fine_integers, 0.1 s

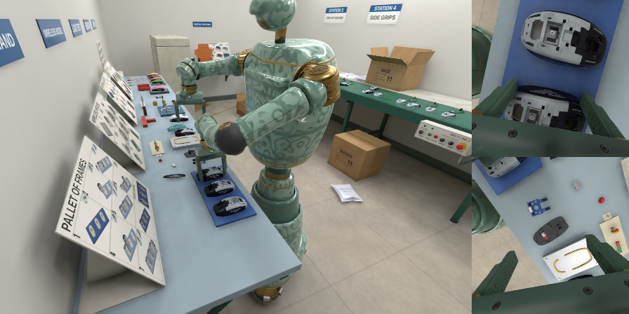R 365 -199 200, 1 0 -100, 97 -26 1, 103. L 340 26 32, -1 29 -96, 100 4 0, 94. Base. Camera 575 787 583, -35 -79 -51, -92 39 2
36529,-19873,20007,24890,19106,85,10283,34030,2581,3187,-20148,-21028,-3008,9399,0,0,0

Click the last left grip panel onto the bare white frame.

36541,-19798,20022,24883,19100,76,10284,33985,3135,3033,-21593,-22518,-340,9243,-2,-20,-1
